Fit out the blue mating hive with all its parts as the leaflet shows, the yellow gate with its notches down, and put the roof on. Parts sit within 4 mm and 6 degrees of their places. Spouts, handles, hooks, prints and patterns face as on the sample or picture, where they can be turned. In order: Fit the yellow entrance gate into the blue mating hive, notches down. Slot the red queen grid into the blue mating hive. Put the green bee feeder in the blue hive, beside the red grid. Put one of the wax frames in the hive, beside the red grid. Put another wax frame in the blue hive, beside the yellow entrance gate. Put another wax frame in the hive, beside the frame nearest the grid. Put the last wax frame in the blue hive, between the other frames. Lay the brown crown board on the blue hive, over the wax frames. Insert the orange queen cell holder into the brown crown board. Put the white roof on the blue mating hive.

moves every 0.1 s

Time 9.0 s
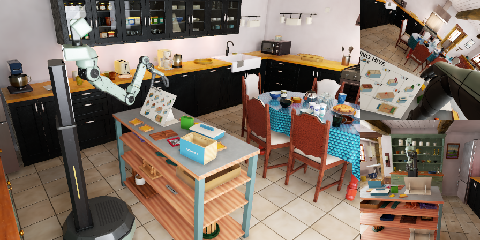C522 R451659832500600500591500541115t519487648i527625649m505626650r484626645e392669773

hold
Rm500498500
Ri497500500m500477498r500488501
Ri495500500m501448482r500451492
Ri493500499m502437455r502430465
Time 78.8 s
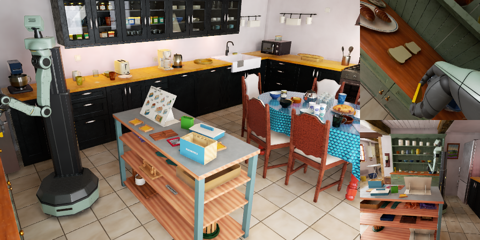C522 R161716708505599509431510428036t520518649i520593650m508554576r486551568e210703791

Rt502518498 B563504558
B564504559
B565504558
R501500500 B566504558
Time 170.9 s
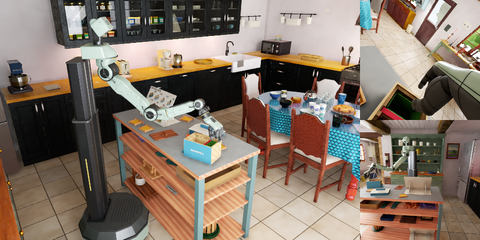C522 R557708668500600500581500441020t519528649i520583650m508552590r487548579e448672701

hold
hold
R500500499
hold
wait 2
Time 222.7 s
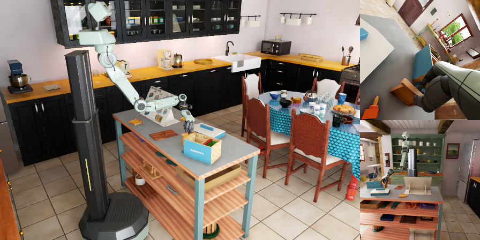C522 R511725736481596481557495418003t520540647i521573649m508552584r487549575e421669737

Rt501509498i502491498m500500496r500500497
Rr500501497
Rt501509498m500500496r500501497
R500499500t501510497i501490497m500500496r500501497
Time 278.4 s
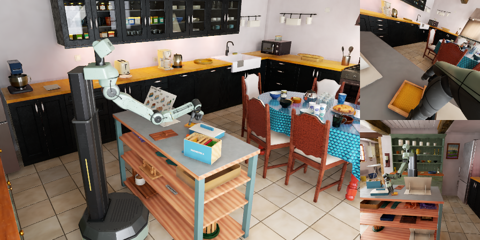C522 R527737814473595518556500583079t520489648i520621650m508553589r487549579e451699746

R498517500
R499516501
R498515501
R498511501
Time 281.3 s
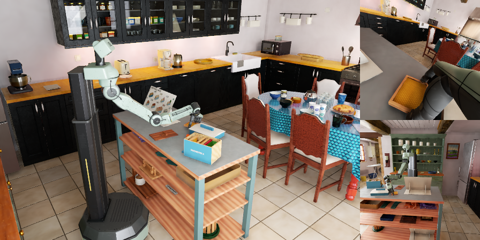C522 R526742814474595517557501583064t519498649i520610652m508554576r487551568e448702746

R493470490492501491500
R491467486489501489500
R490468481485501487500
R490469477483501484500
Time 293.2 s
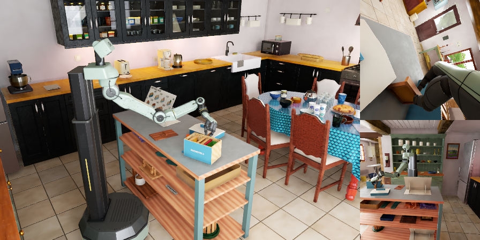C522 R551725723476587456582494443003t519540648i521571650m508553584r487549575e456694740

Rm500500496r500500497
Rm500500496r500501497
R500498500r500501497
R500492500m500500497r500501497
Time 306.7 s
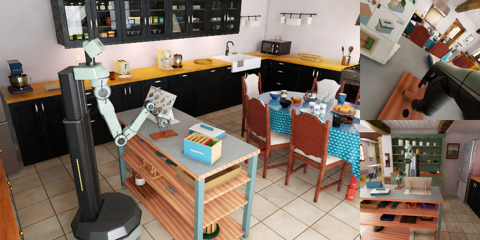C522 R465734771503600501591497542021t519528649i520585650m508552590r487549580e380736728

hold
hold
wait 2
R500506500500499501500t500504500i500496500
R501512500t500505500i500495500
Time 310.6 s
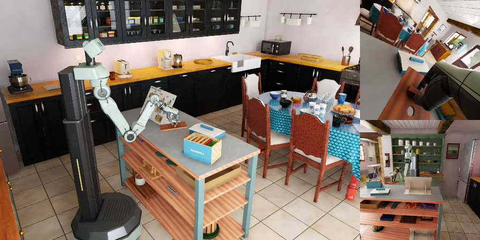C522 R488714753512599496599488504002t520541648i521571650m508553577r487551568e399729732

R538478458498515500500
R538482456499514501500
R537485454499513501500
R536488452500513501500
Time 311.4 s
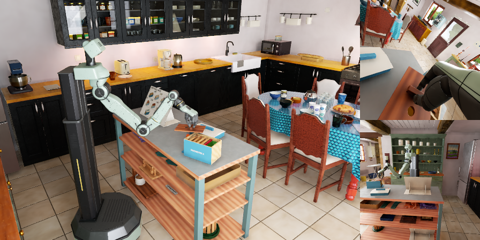C522 R521703712504600496592495462002t520541648i521571650m508553577r487551568e429711721

R535493450503515501500
R533494450503514500500
R531496450502514500500
R527500456500512500500
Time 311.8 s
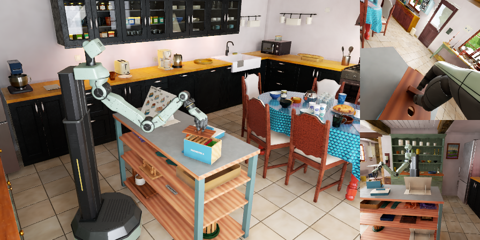C522 R535701690501600500582499443002t520541648i521571650m508553577r487551568e439699711

R522503463499510499500
R516508473499507499500
R511511482499504499500
R505510491499502499500
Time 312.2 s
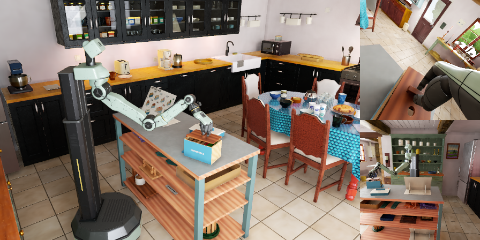C522 R541704679501600499576499436002t520541648i521571650m508553577r487551568e443693706

R501507497500501499500
hold
R500501501t503519493m500501499r500501499
hold
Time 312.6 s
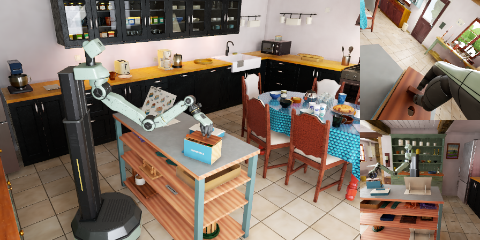C522 R542706679502600499576498435002t520541648i521571650m508554576r487551567e442694706

hold
hold
hold
R495501503500501497500
R492502506500501495500
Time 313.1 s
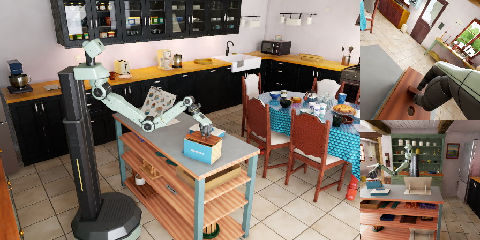C522 R540706680505600499575496434002t520541648i521571650m508554576r487552567e441696706

R493504506
R496504503500500499500
R499505501
R500505500
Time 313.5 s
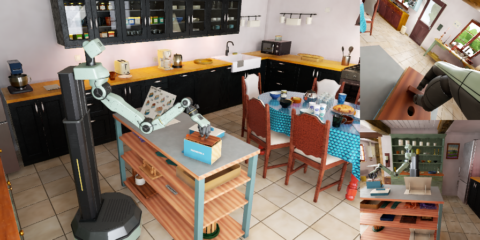C522 R539708681507600499575494434002t520541648i521571650m508554576r487552567e438700707

R498503500
R495501500
R496501500
R499502500500500501500
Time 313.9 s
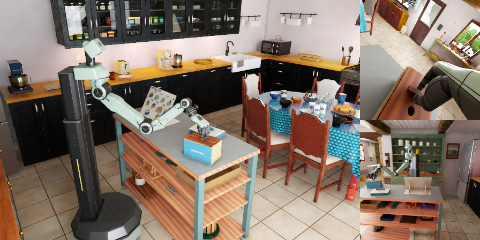C522 R538709681507600499575494434002t520541648i521571650m508554576r487552567e437701707

R500503500499500502500
R501504501499500502500
R502504501499500502500
R502503501
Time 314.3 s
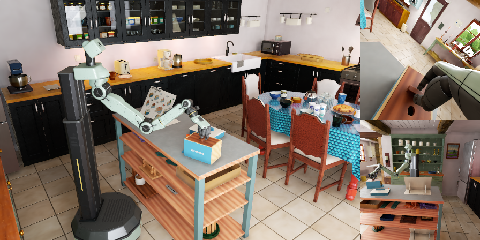C522 R539711681503600498576496435002t520541648i521571650m508554576r487552567e438701708

R501500500500500501500
hold
R500500500
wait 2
Rt502510497i502491497
Rt500499500i500499500
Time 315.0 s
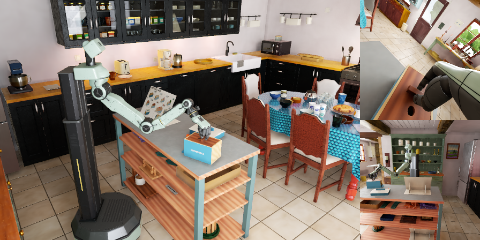C522 R539711681503600498576496435003t520541648i522571650m508554576r487552567e438700708

Ri500501500
hold
Rt500500499i500501500
Rt500499500
Rt500495500i499505500m500500501r500500501
Rt500493500i499508499m500500502r500498506
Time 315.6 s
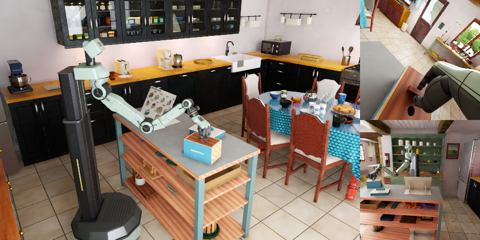C522 R539711681503600498576496435009t520536648i521576650m508554576r487551568e438700708

Rt500494501i499506500m500498508r500496508
Rm500499505r500497508
R500497500m500499508r500499506
R500491500i500499500m500500506r500500504
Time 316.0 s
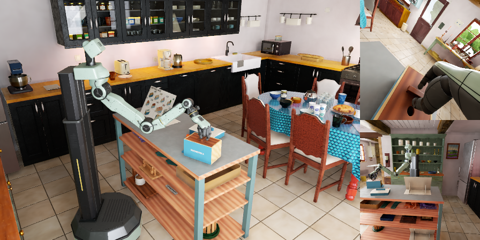C522 R539711681503600498576497435016t519532649i520581650m508552585r487548577e438700708

R500486500m499500506r500501503
R500486500t500501500
R500490500m500500502r500500501
R500495500
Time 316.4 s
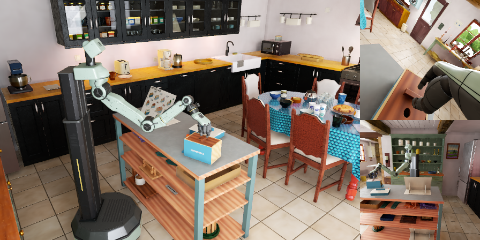C522 R539705681503600498576496435015t519532649i520580650m508552589r487548580e440697708

hold
hold
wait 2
R498493503499498499500t500497500i500503500
R496486508497495498500t500494500i499506500
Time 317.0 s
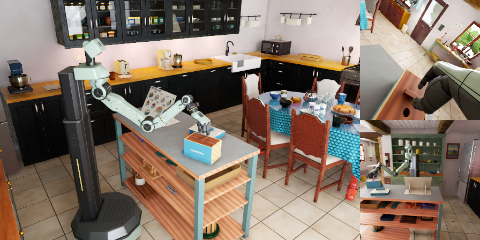C522 R538703682504600497577495436017t519531649i520582650m508552589r487548580e440697708

R492487519494489497500t500491500i499508500
R486492530491483495500
R482498538488479494500
R480504543487476494500
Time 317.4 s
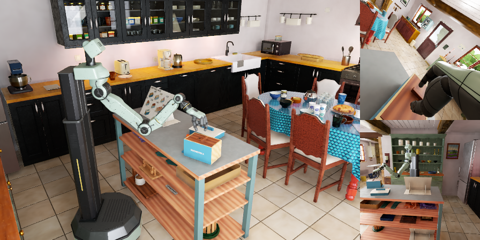C522 R532700696515598484590480462028t519523649i519588650m508552589r487548580e433706714

R478510545487475493500
R477514546487475493500
R476517549487475493500
R476519550487475493500
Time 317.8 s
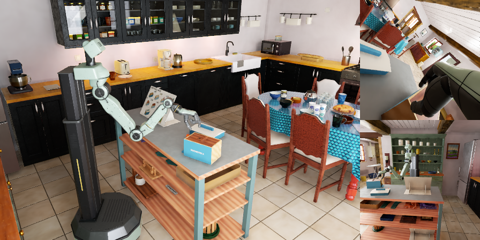C522 R522706716534590473594465504028t519523649i519589650m508552589r487548580e415722721

R476520550487475493500
R476521549488475493500
R477523548488474494500
R479524546487474494500
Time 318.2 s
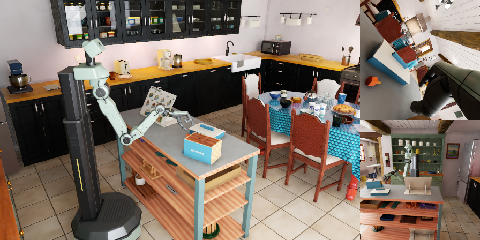C522 R513715737554580473580461545028t519523649i519589650m508552589r487548580e395732724

R481526543487475493500
R483528540488476493500
R487528534490478494500
R491527527491481495500
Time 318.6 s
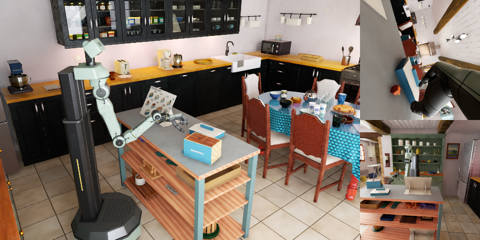C522 R506726754570569480555466576028t519523649i519589650m508552589r487548580e380736723

R496525519494486497500
R500522513496490498500
R501516506
R501509502500498500500
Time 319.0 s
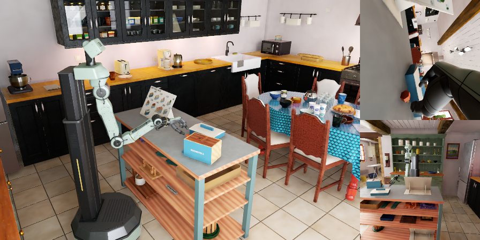C522 R506734759574566485545469584028t519523649i519589650m508552589r487548580e376737722

R501504500500499500500
hold
hold
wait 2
R503506499t500502500i500498500
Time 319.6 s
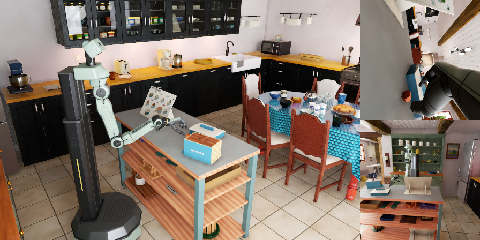C522 R506734759574566485544469584028t519523649i519589650m508552589r487548580e376737722

R506513499t501507499i501493499m500500499r500500499
R507516499t500503500i500498500m499500500r500501500
R506516498t500504499i500497499r500501500
R505514498t500509498i501491498m500500498r500500498
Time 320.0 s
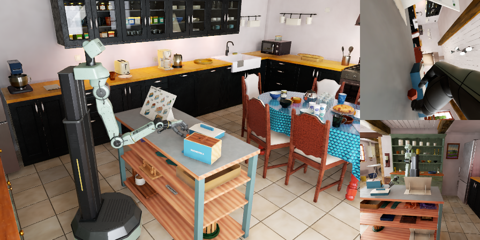C522 R509741759574566485544469584022t520528648i520585650m508552589r487549580e376737722

R503510499t499500500i500499500m500500501r500499500
R502505500t500503500i500496500m500500499r500500499
Rt500495501i499505501m500500502r500500501
Rr500500501
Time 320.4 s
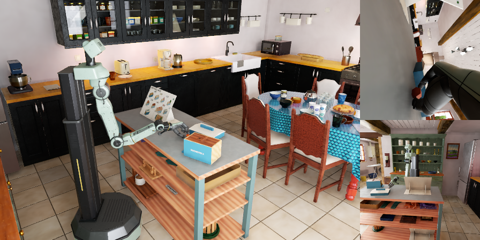C522 R510744758574565485544469584016t519531648i520581649m508552588r487549579e376737722

Rt500495501
Rt501500501i500499500
Rt500504500i500496500
Rt501505500
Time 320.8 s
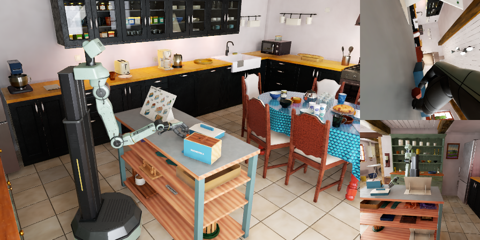C522 R510743758574566485544469584016t519531649i520582650m508552590r487548580e376737722

Rt500505500i500496500
Rt500504500i500496500
Rt500504500i500496500
Rt501500500i500499500
Rt501504499i501495499m500500498r500500499
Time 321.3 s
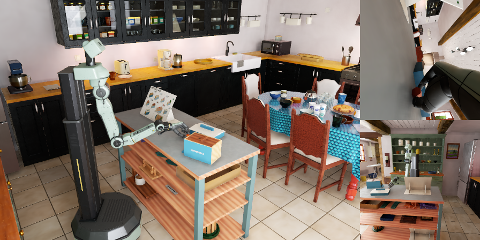C522 R510744758574566485544469584012t519535649i520579650m508552590r487548580e376737722

Rt501507498i501492498m500499496r500500496
Rt501508498
Rt500509498i501491498m500500496r500500496
Rm500500496r500500497
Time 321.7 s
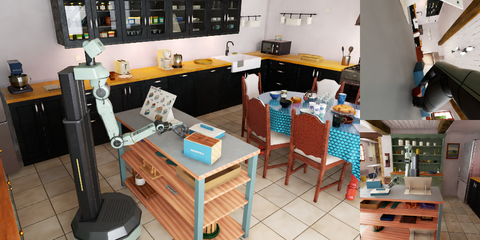C522 R510744758574566485544469584010t519536648i520578650m508551586r487548575e376737722

Rm500500496r500500497
Rt501509498m500500496r500501497
Rm500500496r500501497
R500499500i501491498m500500496r500501497
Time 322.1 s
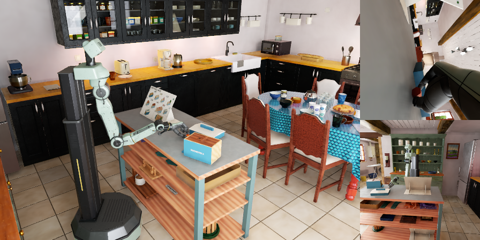C522 R510744758574566485544469584010t519536648i520578650m508552580r487549571e376737722

R500494499r500501497
R501486499501501500500m500501498
R502478495506506500500
R503472491511511500500m500502499r500502499
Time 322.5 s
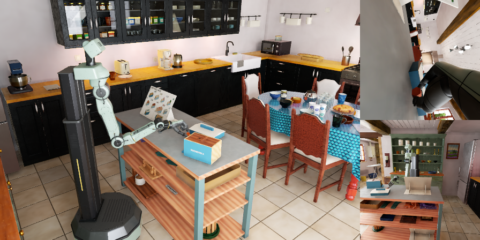C522 R511738757574566485547465581010t519536648i520578650m508552577r487550569e378737722

R504471486515515499500
R505471483518518499500
R506473481519520499500
R507475479520520498500
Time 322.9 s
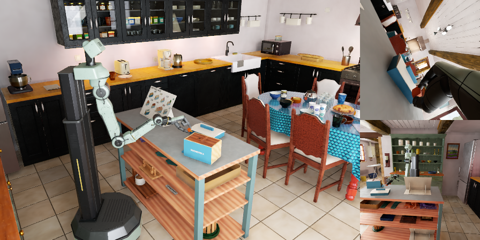C522 R513725750570570485565447554011t519536648i520578650m508554576r487552568e379736722

R507475477520519498500
R506475475520519498500
R506476473520519498500
R507477472521519498500
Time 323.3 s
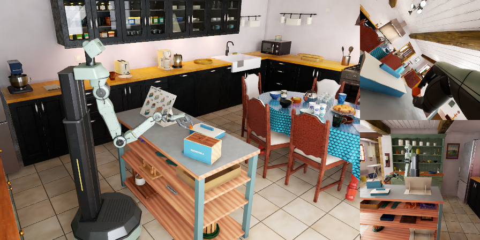C522 R516715739567573488574434514011t519536648i520578650m508554576r487552568e382736723

R508477471521519498500
R508479469520519498500
R507481468520519498500
R507483468520519498500
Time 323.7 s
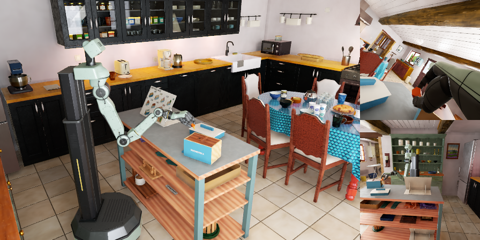C522 R519705726567574493570434472011t519536648i520578650m508554576r487552568e390734723

R507485468520519498500
R507488468520519499500
R507490468520519499500
R507492469520519499500
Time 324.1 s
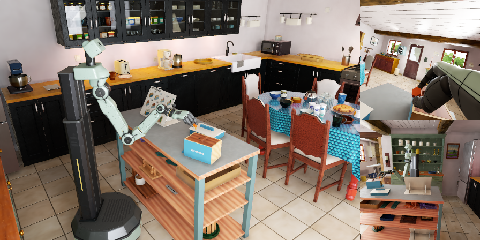C522 R522699712567574498555448434011t519536648i520578650m508554576r487552568e399730722

R507495469521519499500
R507497470521518499500
R506499471520518500500
R505501473519517501500
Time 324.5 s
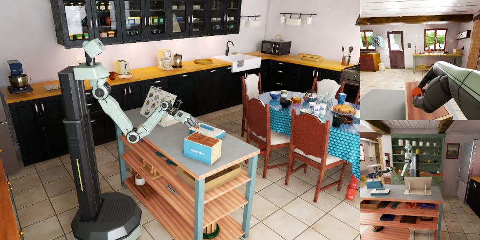C522 R525698698568573503532474409011t519536648i520578650m508554576r487552568e410725720

R505504477517514500500
R504506481514512500500
R502509485511510501500
R502510489508507501500
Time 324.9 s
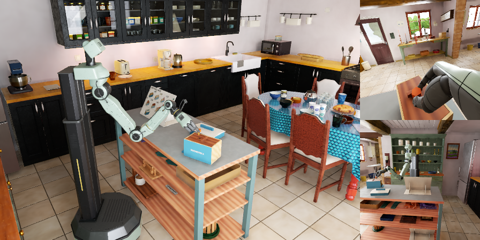C522 R527701690569572507514496401011t519536648i520578650m508554576r487552568e416721717

R501509494504503500500
R500506498501501500500
R500503500
R500501501
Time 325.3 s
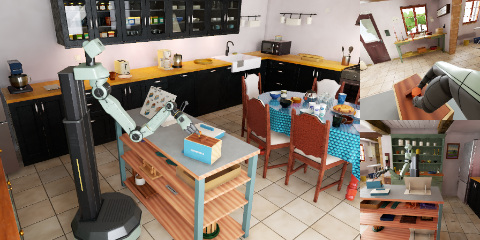C522 R527703688569572507510500401011t519536648i520578650m508554576r487552568e416721716

R500500501500500500500
R500500500
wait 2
R500503500502499499500
R500507499503499497500
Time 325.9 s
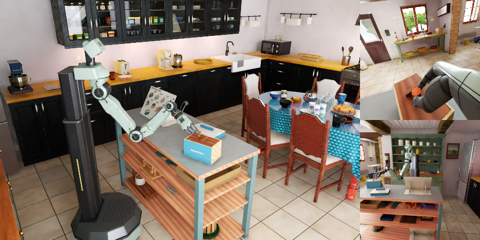C522 R528704688569572508511501401011t519536648i520578650m508554576r487552568e416721716

R499510499
R499511500
R500512500
R501510500
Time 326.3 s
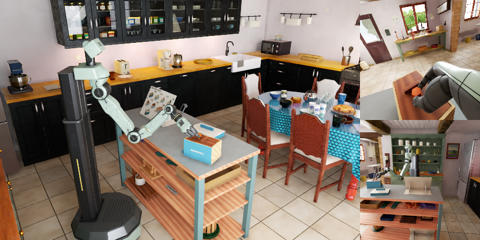C522 R527709688570570510511502401011t519536648i520578650m508554576r487552568e412723716

R500507500
R499505500
R500504500
R500504500
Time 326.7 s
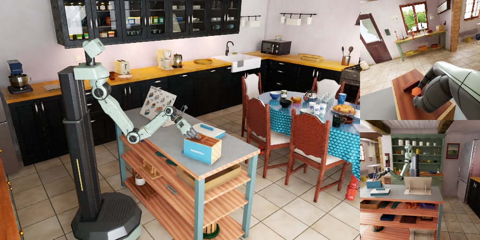C522 R528712688571570510511502401011t519536648i520578650m508554576r487552568e411724716

hold
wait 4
Rt501504499i501495499
Rt500499500i500499500
Ri500501500
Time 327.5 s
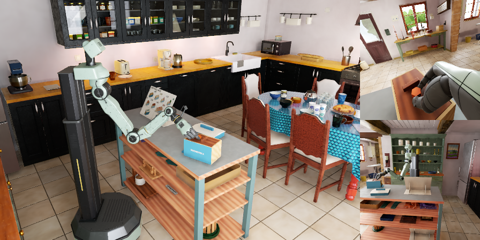C522 R527712688571570510511502401012t520535649i521578650m508554576r487552568e411724716

hold
Rt500499500i500502500
hold
Rt500495500i499505500m500500501r500500501
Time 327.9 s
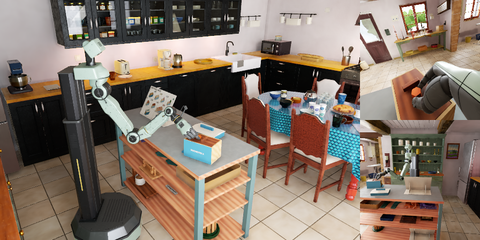C522 R527712688571570510511502401014t520534649i521580650m508554577r487552568e411724716

Rt500490500i499510500m500499506r500498505
Ri499510500m500498509r500499506
Rt500496500i499509500m500499509r500499506
Rm500500506r500499506
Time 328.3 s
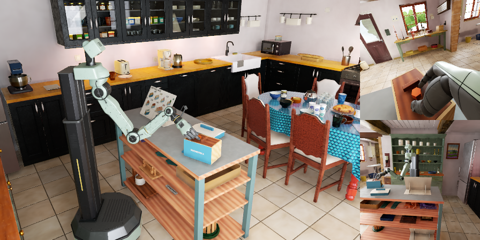C522 R527712688571570510511502401026t520525649i520589650m508552585r487551574e411724716

Ri499503500m500501504r500498505
R497497499r500498504
R492490498
R489484498i500497500
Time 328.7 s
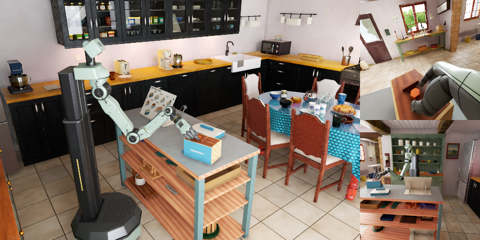C522 R526710688570570510511502401028t520525649i519592650m508553589r487548579e410724716

R489483499i500496500
R492488499i500496500
hold
hold
